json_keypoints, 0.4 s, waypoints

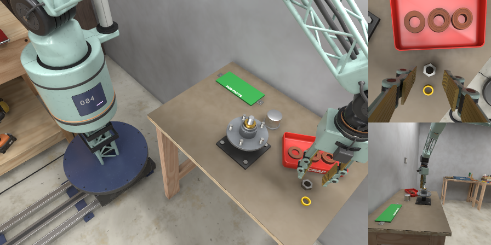R 911 351 77, 0 0 -100, 89 46 0, 58. Base. Camera 947 -194 805, -48 40 -78, 65 76 0
{"arm": {"points": [910.7, 351.3, 197.5, 876.2, 333.4, 77.5, 945.2, 368.9, 77.5]}, "base": [0.0, 0.0, 0.000]}

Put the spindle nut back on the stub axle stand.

{"arm": {"points": [910.6, 351.5, 147.1, 878.4, 334.8, 27.2, 942.9, 367.9, 27.1]}, "base": [0.0, -0.2, 0.000]}
